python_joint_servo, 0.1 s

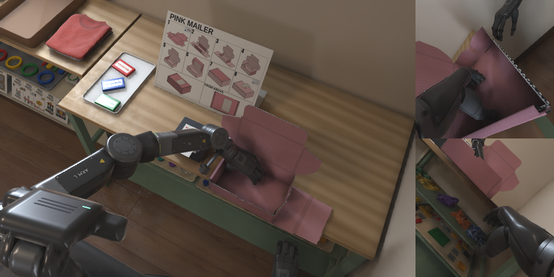R joints -12 7 19 85 102 -33 -108, 418 -314 667, 64 7 -76, 72 29 63, 65, tips 15 7 124, 21 87 126, 4 87 125, -13 87 122, -27 88 110. L joints 73 -6 -103 29 -53 43 101, 580 -87 757, 18 -1 -98, 1 100 -1, 82, tips 16 1 124, 20 -96 125, 4 -96 126, -12 -97 121, -27 -96 107. Torso joints 296. Base. Camera -8 -250 1924, 48 24 -84, 47 -88 1
right.servo_j([-0.214, 0.120, 0.331, 1.481, 1.784, -0.573, -1.881])
right.gripper.move(0.065)
right.move_thumb(0.015, 0.007, 0.124)
right.move_index(0.021, 0.087, 0.126)
right.move_middle(0.004, 0.087, 0.125)
right.move_ring(-0.013, 0.087, 0.122)
right.move_little(-0.027, 0.088, 0.110)
left.servo_j([1.273, -0.101, -1.806, 0.499, -0.918, 0.747, 1.756])
left.gripper.move(0.082)
left.move_thumb(0.016, 0.001, 0.124)
left.move_index(0.020, -0.096, 0.125)
left.move_middle(0.004, -0.096, 0.126)
left.move_ring(-0.012, -0.097, 0.121)
left.move_little(-0.027, -0.096, 0.107)
torso.move(0.296)
base.move(0.000, 0.000, 0.000)

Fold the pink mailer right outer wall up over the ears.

right.servo_j([-0.152, 0.177, 0.255, 1.415, 1.838, -0.504, -1.900])
right.move_middle(0.004, 0.088, 0.125)
right.move_little(-0.027, 0.088, 0.109)
left.servo_j([1.255, -0.119, -1.814, 0.460, -0.925, 0.753, 1.744])
left.gripper.move(0.067)
left.move_thumb(0.018, -0.004, 0.125)
left.move_index(0.021, -0.086, 0.126)
left.move_little(-0.027, -0.097, 0.107)
base.move(0.000, 0.000, 0.001)
